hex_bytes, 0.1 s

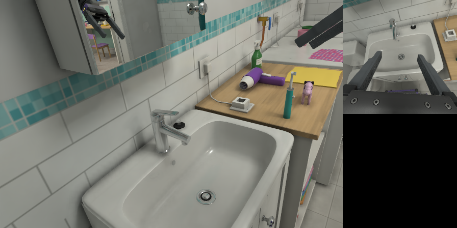R 265 140 487, -66 64 39, 68 28 68, 80. Camera 1347, -6 49 87, 99 13 0

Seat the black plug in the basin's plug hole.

7FF8008007FF7FF7FF6CC
